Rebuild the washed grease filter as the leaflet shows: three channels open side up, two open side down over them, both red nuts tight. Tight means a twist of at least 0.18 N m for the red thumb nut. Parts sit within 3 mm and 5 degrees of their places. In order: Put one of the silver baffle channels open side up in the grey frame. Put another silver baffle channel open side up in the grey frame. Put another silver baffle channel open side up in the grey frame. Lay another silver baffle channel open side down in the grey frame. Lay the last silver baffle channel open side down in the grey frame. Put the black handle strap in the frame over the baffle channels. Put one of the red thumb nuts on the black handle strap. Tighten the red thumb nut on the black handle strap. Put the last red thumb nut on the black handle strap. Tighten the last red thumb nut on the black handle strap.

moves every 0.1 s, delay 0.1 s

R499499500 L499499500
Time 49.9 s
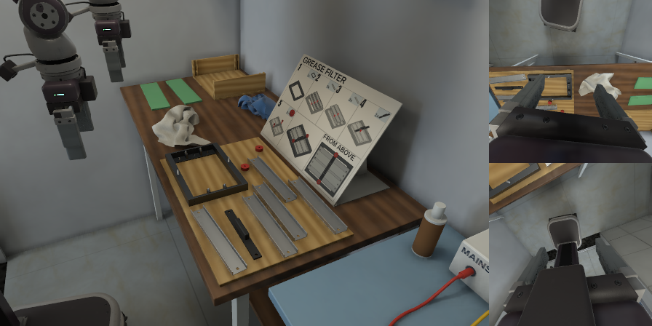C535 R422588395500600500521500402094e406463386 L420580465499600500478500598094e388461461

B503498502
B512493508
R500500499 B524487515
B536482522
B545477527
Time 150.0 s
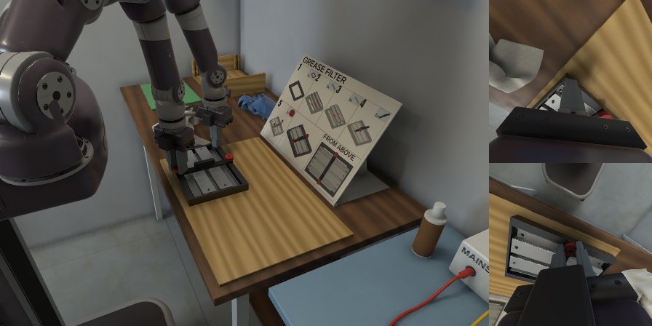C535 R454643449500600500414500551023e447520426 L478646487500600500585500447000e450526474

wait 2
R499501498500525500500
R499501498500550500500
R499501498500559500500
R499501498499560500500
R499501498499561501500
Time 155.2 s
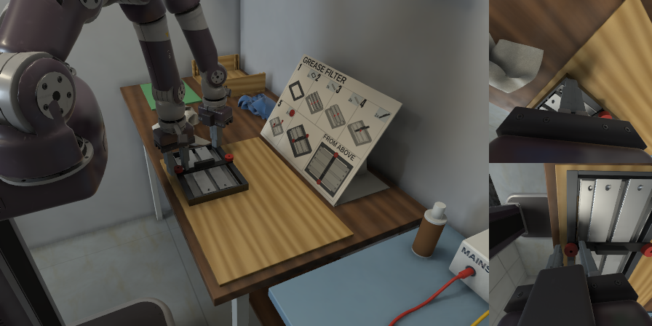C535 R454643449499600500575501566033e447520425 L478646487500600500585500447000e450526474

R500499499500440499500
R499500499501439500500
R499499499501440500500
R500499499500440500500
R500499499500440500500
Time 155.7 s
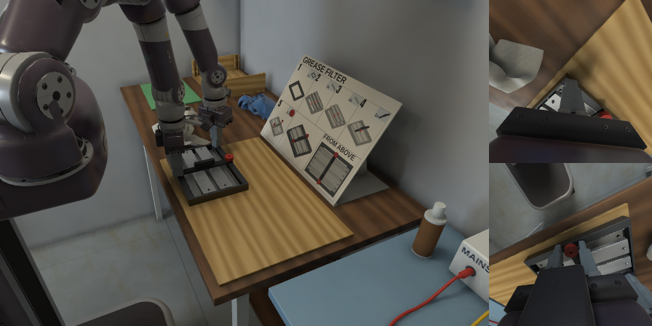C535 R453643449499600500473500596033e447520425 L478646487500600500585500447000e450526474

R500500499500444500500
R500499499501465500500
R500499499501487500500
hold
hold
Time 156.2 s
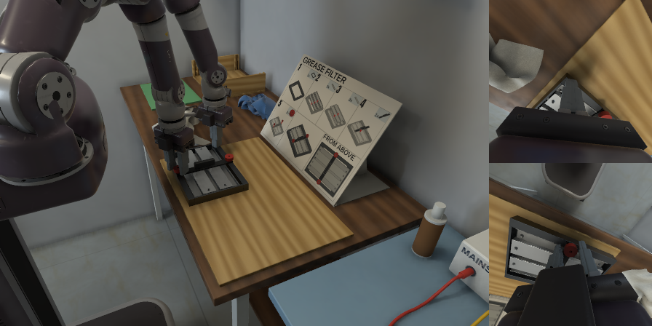C535 R454643449500600500414500551033e447520425 L478646487500600500585500447000e450526474

R499500499500525500482
R499500499500550500500
R500499499500560500500
R500499499500560500500
R500499499500560500500
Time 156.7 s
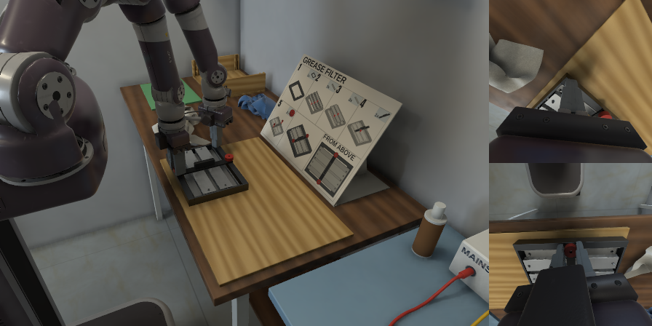C535 R453643449500600500456500590023e447520425 L478646487500600500585500447000e450526474

R500499499500560500500
R500499499500560500500
R500499499500560500500
R500499498500560501500
R500499498500560501500
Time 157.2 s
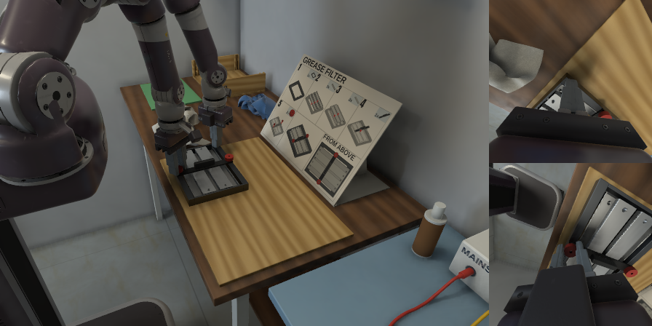C535 R454643449500600500561500579023e446520425 L478646487500600500585500447000e450526474

R500499498500560500500
R499499498499561500500
R499499498499560501500
R499499498500560500500
R499499498500560500500
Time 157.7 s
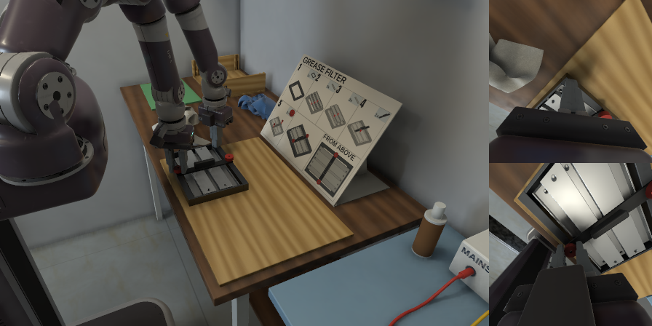C535 R454643449500600500598500480023e446520425 L478646487500600500585500447000e450526474

R499499498500560501500
R499499498500560501500
R499499498500560501500
R499499499500561500500
R499498499500561500500
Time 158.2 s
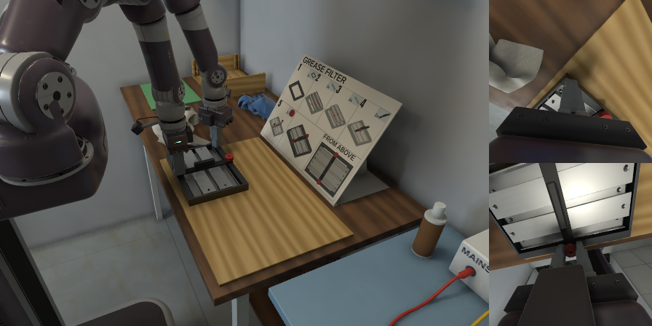C535 R454643449500600500514500401023e447520425 L478646487500600500585500447000e450526474

R499498499500560500500
R499498499500560500500
R499498499500560500500
R499498499500560500500
R499498499500560500500
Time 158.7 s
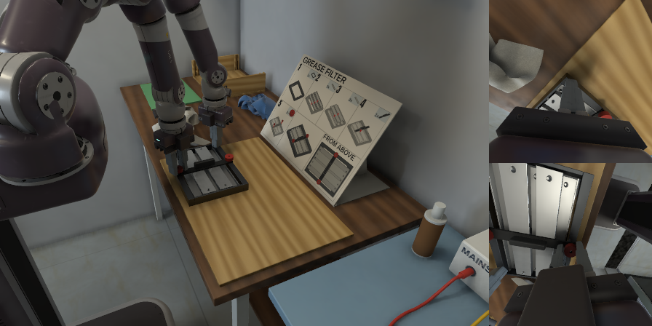C535 R454643449500600500417500444023e447521425 L478646487500600500585500447000e450526474

R499498499500556500500
R499498499500536500500
hold
hold
hold
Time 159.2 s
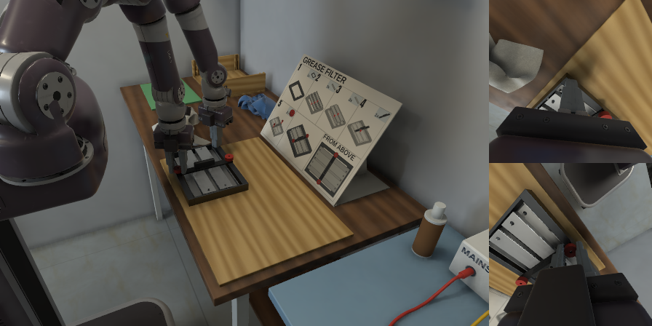C535 R454643449500600500400500506023e447521425 L478646487500600500585500447000e450526474

R500498499500475500510
R500498499500450500500
R499499499500441500500
R499500499500440500500
R500499499500440500500
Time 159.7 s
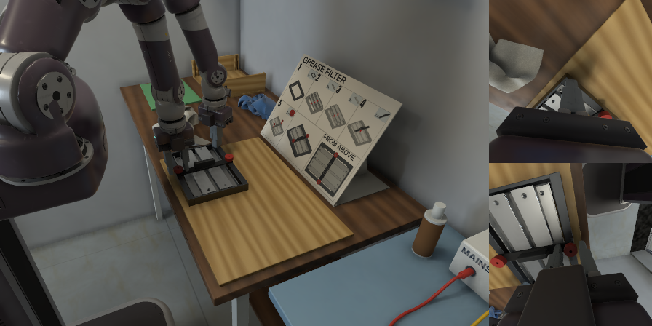C535 R453643449500600500413500451033e446520425 L478646487500600500585500447000e450526474

R500499499500440501500
R500500499500440501500
R500500499501440500500
R500499499501440500500
R500499499500440500500
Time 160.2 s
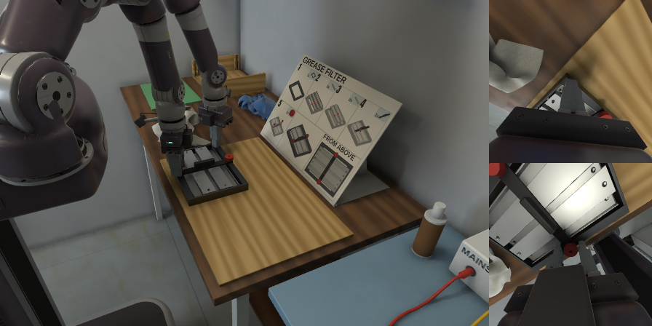C535 R454643449500600500506500400033e447520425 L478646487500600500585500447000e450526474

R500499499500440500500
R499499499500440500500
R499499499500439500500
R500499499500440500500
R500499499500440500500
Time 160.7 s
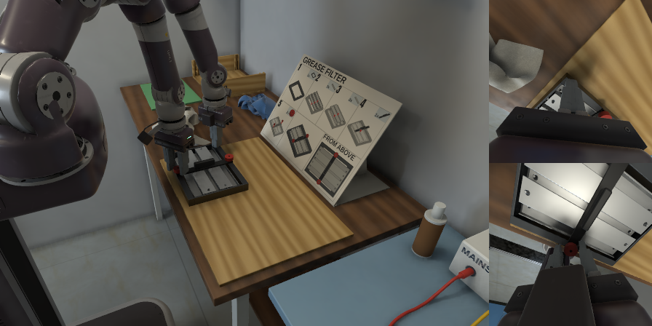C535 R453643449499600500593501462033e446520425 L478646487500600500585500447000e450526474

R500500499500440500500
R500500499501440500500
R500499499501440500500
R500499499500440499500
R499500499500440499500
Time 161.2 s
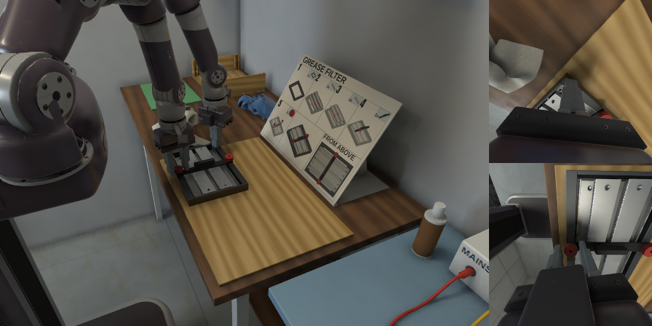C535 R454643449499600500567500574033e446520424 L478646487500600500585500447000e450526474

R499500499500440500500
R500499499500439500500
R500499499500440500500
R500499499501440500500
R500499499501440500500
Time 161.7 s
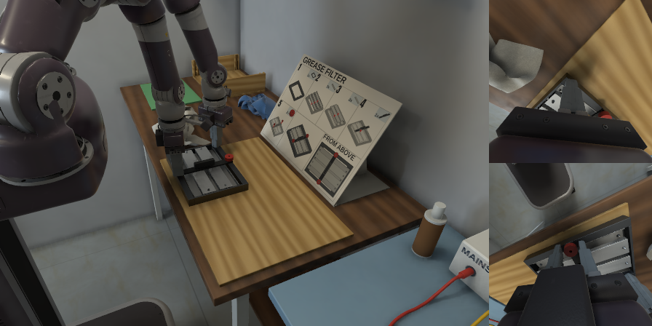C535 R454643449500600499463500593033e446521425 L478646487500600500585500447000e450526474

R500499498500444500500
R499500498500465500500
R499500499500487500500
hold
hold
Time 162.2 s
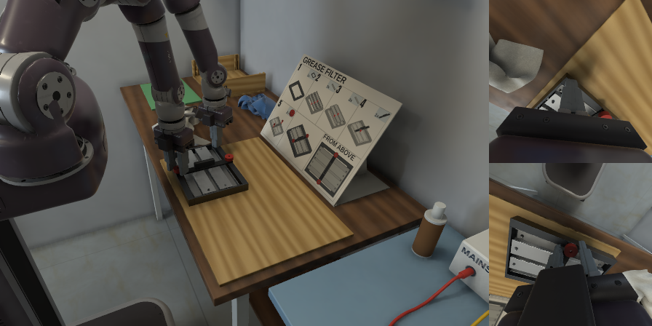C535 R453643449500600500414500550033e446521425 L478646487500600500585500447000e450526474

R500499499500525500482
R500499499500550500500
R500499499500560500500
R500499499500560500500
R500499499500560500500
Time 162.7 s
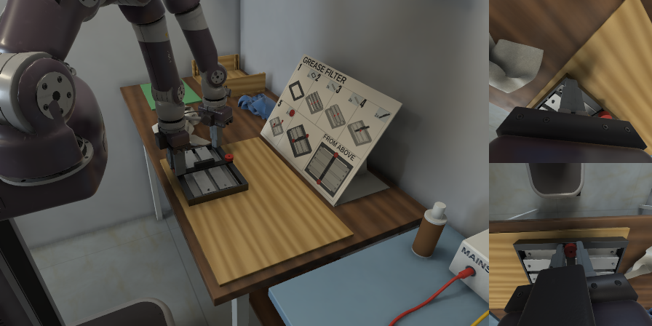C535 R453643449500600500456500590024e446521424 L478646487500600500585500447000e450526474

R500499499500561500500
R500499499500560500500
R500499499500560500500
R500499498500560500500
R500499498500560500500
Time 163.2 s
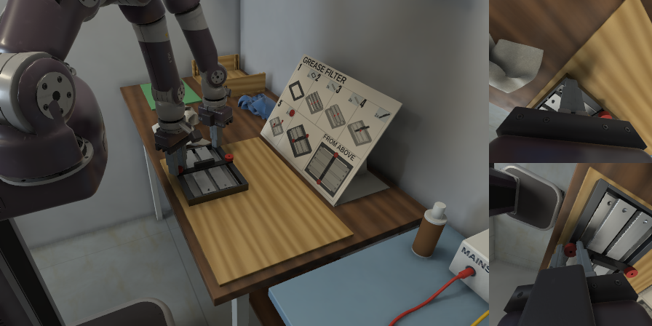C535 R453643449499600500561500579024e446521425 L478646487500600500585500447000e450526474

R500499498500560500500
R500499498500560500500
R500499498500560500500
R499499498500560500500
R499499498500561500500
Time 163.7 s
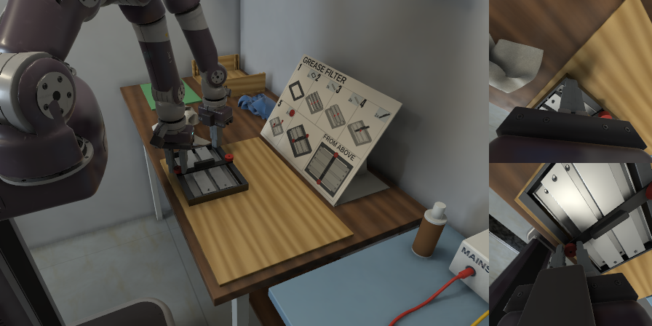C535 R454643449500600500598500480024e446521425 L478646487500600500585500447000e450526474

R499499498500561501500
R499499498500560501500
R499499498500560501500
R499499498500560501500
R499499499500560500500
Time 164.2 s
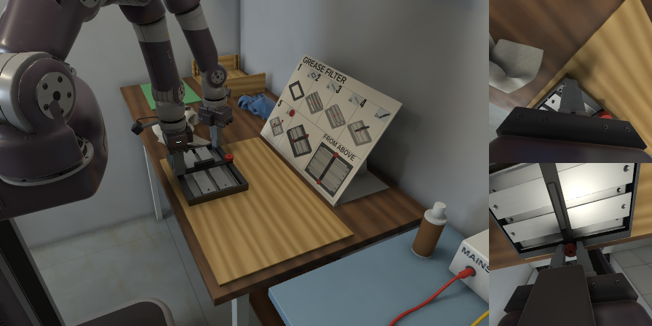C535 R454643449500600500525500403024e446521425 L478646487500600500585500447000e450526474

R499499499500560500500
R499498499500560500500
R499498499500561500500
R499498499500560500500
R499498499500560500500
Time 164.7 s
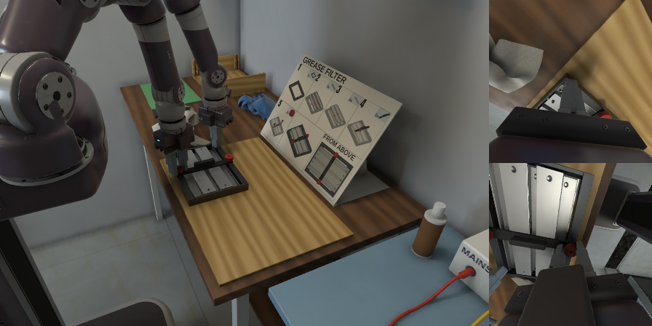C535 R454643449500600500423500436024e446521425 L478646487500600500585500447000e450526474

R499498499500556500500
R499498499500536500500
hold
hold
hold
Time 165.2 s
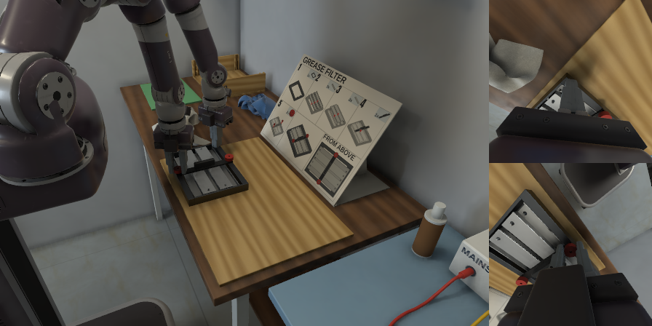C535 R454643449500600500400500506024e446521425 L478646487500600500585500447000e450526474

R499498499500475500510
R499498499500450500509
R499498499500440500500
R500499499500440500500
R500500499500440501500
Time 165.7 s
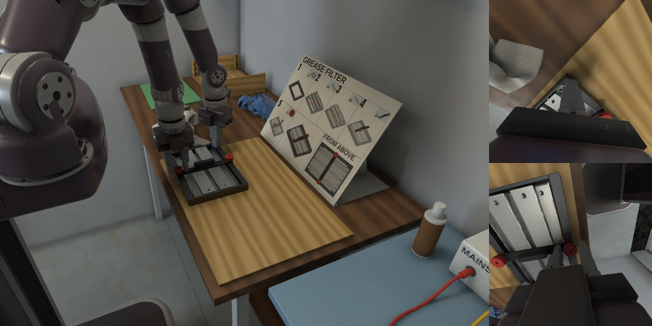C535 R453643449500600500413500451033e446520425 L478646487500600500585500447000e450526474

R500500499500440501500
R500500499500440500500
R500499499500440500500
R500499499500440500500
R500499499500440500500
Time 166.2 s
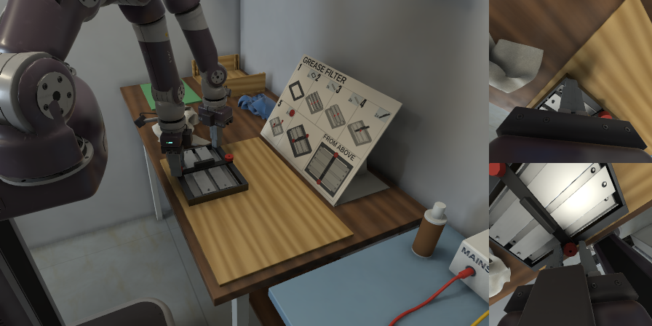C535 R454643449500600500518500402033e446520425 L478646487500600500585500447000e450526474

R499500499500440500500
R499500499500440500500
R500499499500440500500
R500499499500440500500
R500499499500440500500
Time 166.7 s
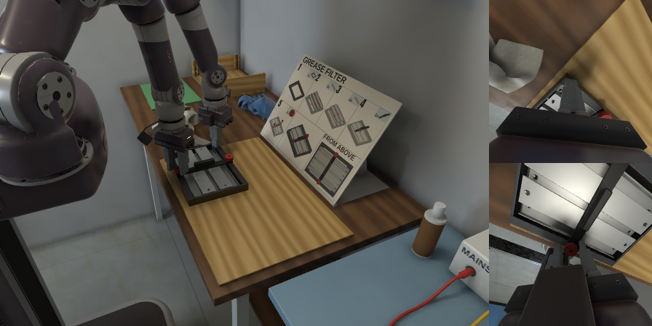C535 R454643449500600500596500473033e446520425 L478646487500600500585500447000e450526474

R500499499500440500500
R500499499500440500500
R500500499500440500500
R499500499500440500500
R499499499500440500500
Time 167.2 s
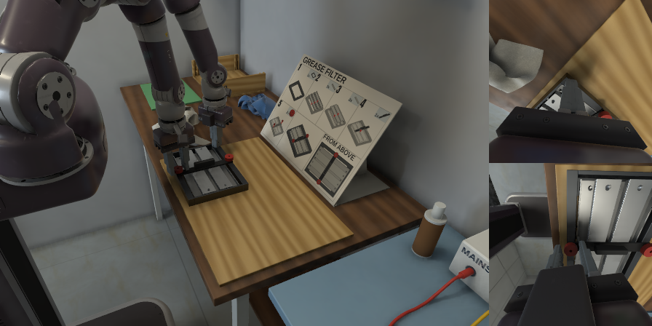C535 R454643449500600500575500567033e446521425 L478646487500600500585500447000e450526474

R500499499501440500500
R500499499501440500500
R500499499500440500500
R500499499500440500500
R500500499500440500500
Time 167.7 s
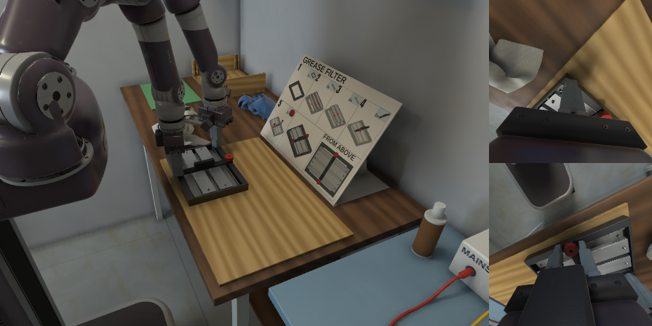C535 R454643449499600500462500593033e446520425 L478646487500600500585500447000e450526474

R500500499501444500500
R499499499501465500500
R499499499500487500500
hold
hold
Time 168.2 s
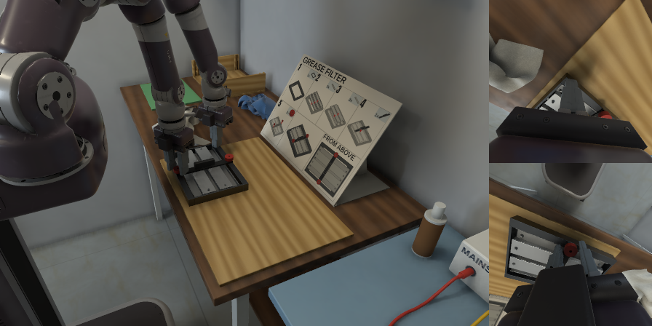C535 R453643449500600500414500550033e446521425 L478646487500600500585500447000e450526474

R500499499500525500482
R500499499500550500500
R500499499500560500500
R500499499500560500500
R500499499500560500500
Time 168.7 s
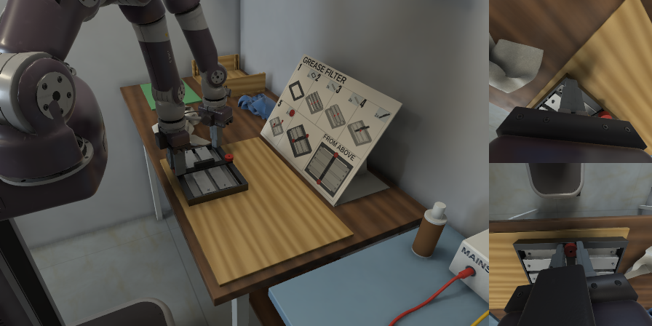C535 R453643449499600500455500590024e446521424 L478646487500600500585500447000e450526474

R500499499500561500500
R500499499500561500500
R500499499500560500500
R500499498500560500500
R500499498499560500500
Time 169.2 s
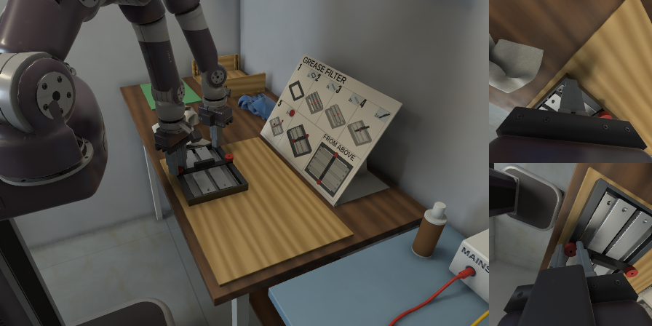C535 R453643449500600500570500572024e446520425 L478646487500600500585500447000e450526474

R500499498499560500500
R500499498500560500500
R500499498500560500500
R499499498500560500500
R499499498500560500500
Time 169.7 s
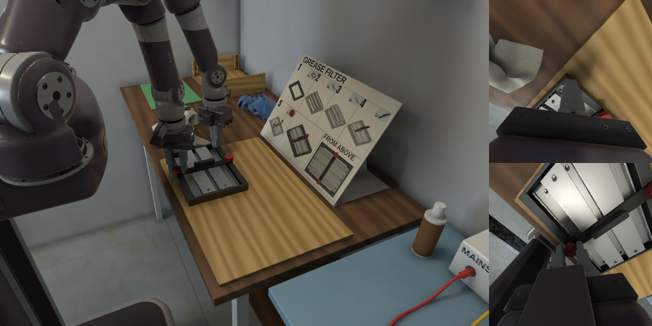C535 R454643449500600500595500469024e446520425 L478646487500600500585500447000e450526474

R499499498500560501500
R499499498500560501500
R499499498500561501500
R499499499500561501500
R499499499500560500500
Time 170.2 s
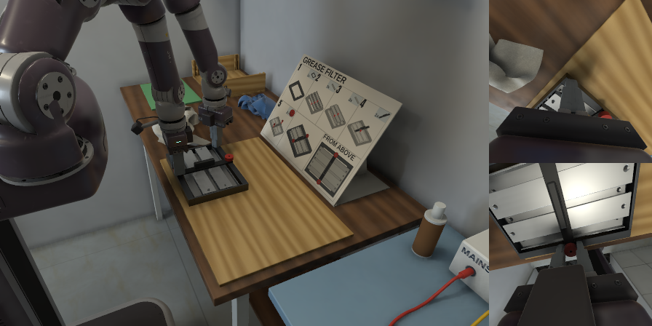C535 R454643449500600500513500401024e447521425 L478646487500600500585500447000e450526474

R499499499500560500500
R499499499500560500500
R499499499500560500500
R499499499500560500500
R499499499500560500500
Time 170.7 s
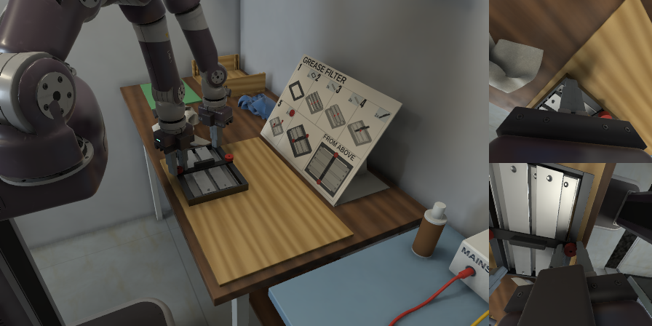C535 R454643449500600500424500435024e446521425 L478646487500600500585500447000e450526474

R499499499500556500500
R499499499500536500500
hold
R499499499500502500500
hold
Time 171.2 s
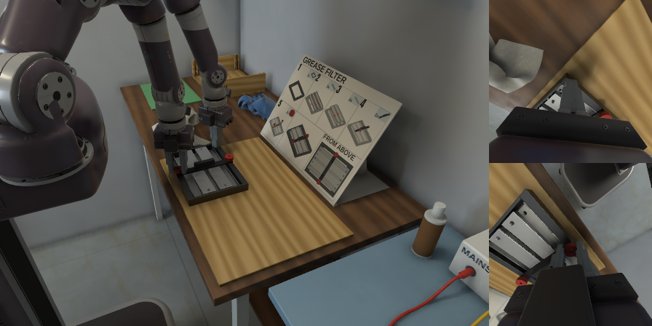C535 R454643449500600500400500506024e446521425 L478646487500600500585500447000e450526474

hold
R499499499500476500510
R499499499500453500509
R500498499500444500500
R500499499500443500500
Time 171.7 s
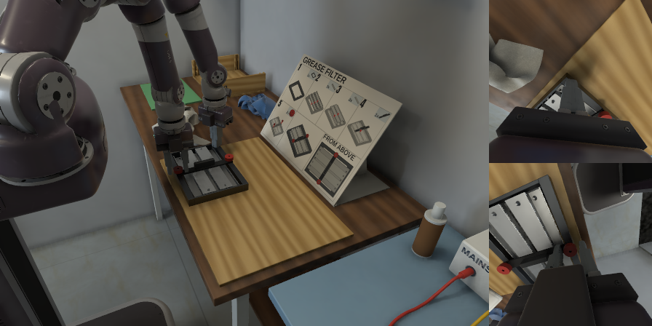C535 R453643449500600500411500454033e446520425 L478646487500600500585500447000e450526474

R500499499500443500500
R500500500500443500500
R500499500500443501500
R500499499500443501500
R500499499501443500500
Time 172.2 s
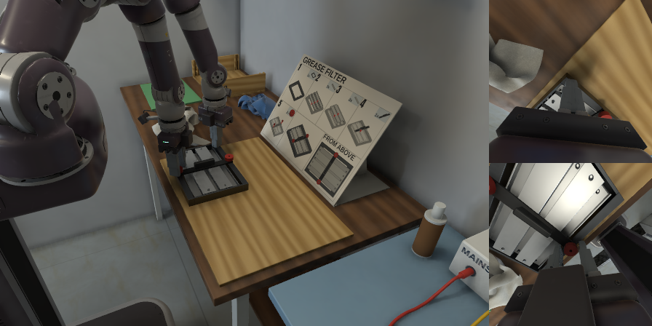C535 R454643449499600500487499401033e446521425 L478646487500600500585500447000e450526474

R500500499501443500500
R499500499500444500500
R499499499500444500500
R499499498500443500500
R500500498500443500500
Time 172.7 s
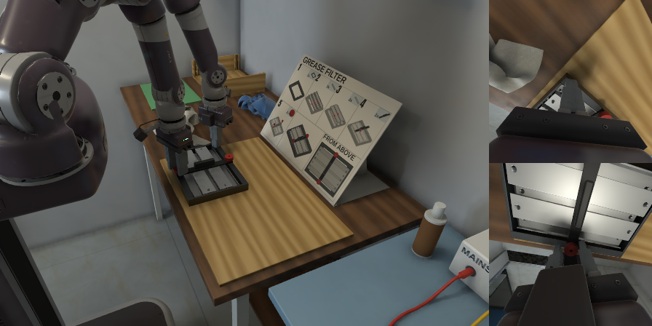C535 R453643449499600500586501448033e446520424 L478646487500600500585500447000e450526474

R500500499500443500500
R500499499500443500500
R500499499500443499500
R500499499501444499500
R500499500501444500500
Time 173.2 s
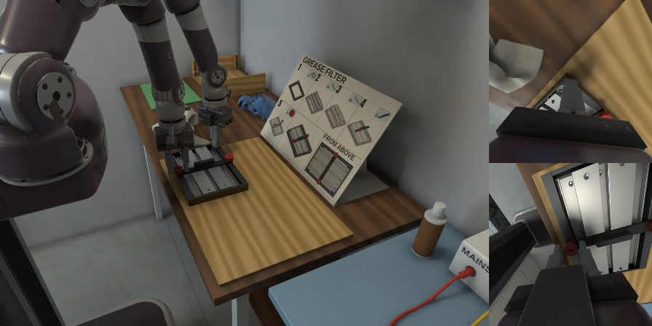C535 R454643449500600500592500540033e446521424 L478646487500600500585500447000e450526474

R500499499500443500500
R500499499500443500500
R499499499500443500500
R499499500500443500500
R500500500501443500500
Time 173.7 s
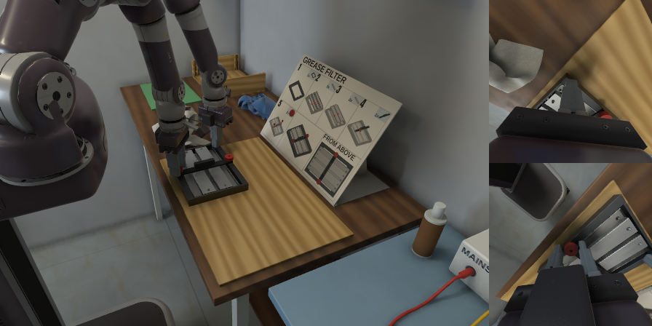C535 R453643449499600500510501599033e446521424 L478646487500600500585500447000e450526474

R500500499501444500500
R500499499500448500500
R500499499500467500500
R500499499501488500500
hold
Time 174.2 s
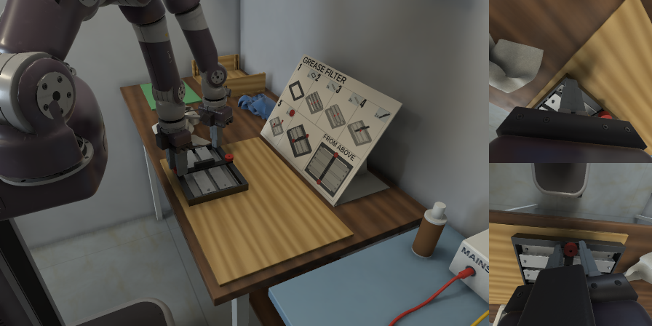C535 R454643449499600500434500575033e446521424 L478646487500600500585500447000e450526474

R499499499500500500500
hold
hold
R500500499500524500482
R500500499500548500500
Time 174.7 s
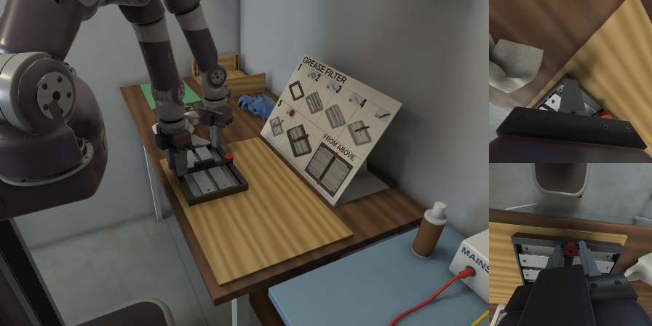C535 R453643449499600500437500578033e446521424 L478646487500600500585500447000e450526474

R500499499500558500500
R500499499500558500500
R500499499500558500500
R500499499500559500490
R500499499499559500500
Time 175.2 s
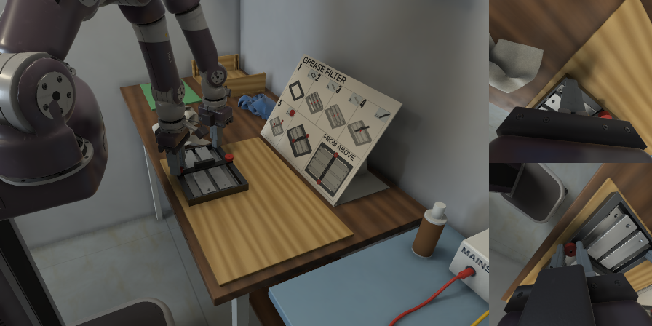C535 R453643449499600500537500593023e446521424 L478646487500600500585500447000e450526474

R500499498499558500500
R500499498499558500500
R500499498499558500500
R500499498500558500500
R499499498500558500500
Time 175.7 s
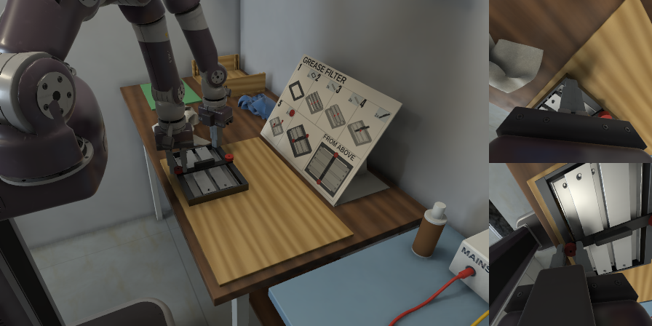C535 R454643449500600500599500511023e446521424 L478646487500600500585500447000e450526474

R499499498500558501500
R499499498500559501500
R499499498500559500500
R499499498500559500500
R499499499500559501500
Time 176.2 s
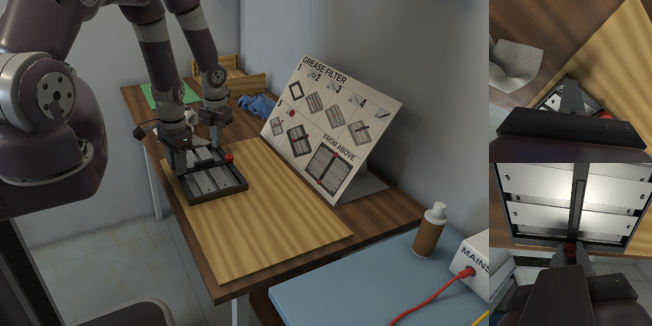C535 R454643449500600500557500418023e446521424 L478646487500600500585500447000e450526474

R499499499500560501500
R499499499500560500500
R500499499500560500500
R500499498500561500490
R500499498500557500500
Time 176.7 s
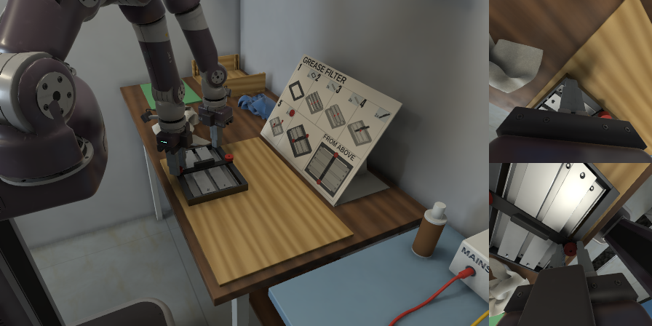C535 R454643449499600500455500411026e446521425 L478646487500600500585500447000e450526474

R499499499500536500500
R499499499500514500500
hold
hold
R500499499500520500500
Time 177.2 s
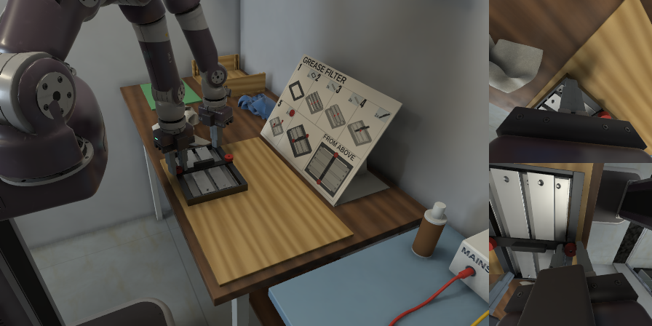C535 R453643449499600500422500437024e446521424 L478646487500600500585500447000e450526474

R500499499500535500500
R500499499500527500500
L499499499
R500499500500503500500 L499495499
L499490499
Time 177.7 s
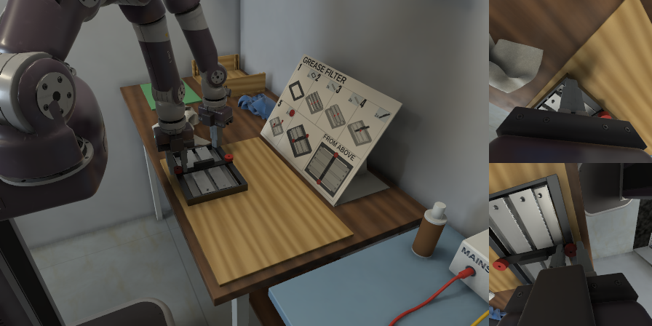C535 R453643449499600500406499466025e446520424 L478646487500600500585500447000e450526474

L499491499
hold
hold
L500499499
R499499499500500500519 L500499499500500500540
L500499499500500500540
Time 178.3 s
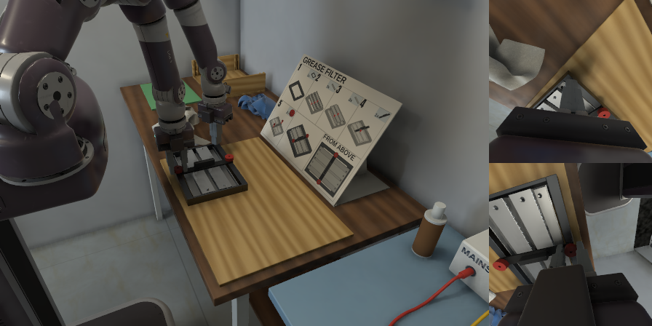C535 R454643449499600500406499467025e447520425 L478643487500600500585500447000e450523474

L499499499500500500540
L499499499500500500540
L499499499500500500540
L500499499500500500522
hold
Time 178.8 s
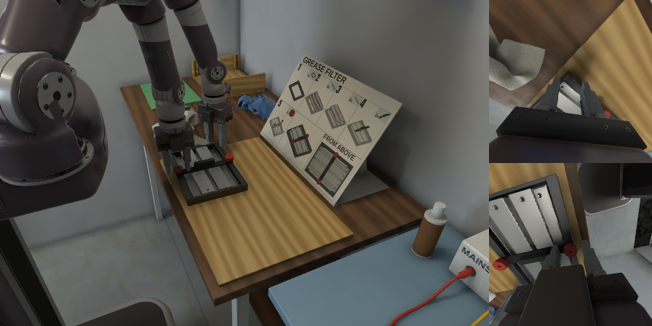C535 R453643449499600500406499467044e446520425 L478643487500600500585500447044e450523474

hold
R500498499 L499497499
R500492498 L499491499
R500482497 L499482499
R501467493500501500500 L496467503500498500500
